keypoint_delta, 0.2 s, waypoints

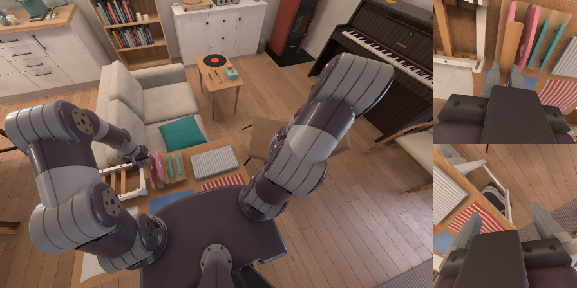R 309 608 348, -1 100 -1, 98 1 -19, 94. L -352 672 298, 2 100 -1, 95 -1 30, 21. Base. Camera 859, 0 85 52, 100 0 0

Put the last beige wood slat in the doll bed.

R500500500500500500500500500 L452506488478500494518499506 B500500500
